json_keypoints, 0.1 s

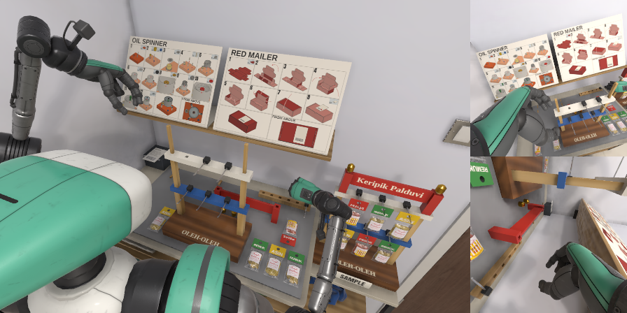R 542 -453 199, 84 -14 -52, 21 97 8, 16, tips 15 25 125, 15 69 126, 7 43 74, -10 40 66, -21 39 60. L 395 64 570, -4 -40 -91, -99 12 -1, 43, tips 15 -18 125, 24 -76 126, 7 -76 126, -10 -40 66, -21 -39 59. Base. Camera -159 -274 841, 80 8 -59, 12 -99 3
{"right": {"points": [440.7, -435.4, 261.5, 537.7, -470.1, 197.5, 545.4, -435.0, 200.3], "thumb": [15.3, 24.8, 124.7], "index": [15.3, 68.5, 126.0], "middle": [6.6, 43.2, 74.0], "ring": [-9.7, 40.3, 66.0], "little": [-21.5, 38.8, 59.5]}, "left": {"points": [400.0, 112.6, 679.6, 363.3, 68.2, 569.6, 426.1, 60.4, 570.0], "thumb": [15.0, -17.8, 124.5], "index": [23.7, -75.9, 125.6], "middle": [6.7, -76.1, 125.6], "ring": [-9.9, -40.0, 65.8], "little": [-21.0, -39.1, 59.5]}, "base": [0.0, 0.0, 0.000]}

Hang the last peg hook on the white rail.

{"right": {"points": [465.6, -453.8, 216.6, 564.1, -491.6, 156.6, 572.2, -456.4, 158.6], "thumb": [15.4, 24.6, 124.7], "index": [15.2, 68.6, 126.0], "middle": [6.6, 43.2, 74.1], "ring": [-9.9, 40.9, 65.5], "little": [-21.3, 38.8, 59.6]}, "left": {"points": [400.1, 112.8, 679.5, 363.3, 68.5, 569.6, 426.1, 60.6, 570.0], "thumb": [15.0, -17.9, 124.5], "index": [23.7, -75.5, 125.6], "middle": [6.7, -76.2, 125.6], "ring": [-10.0, -40.1, 65.2], "little": [-20.7, -39.2, 59.6]}}
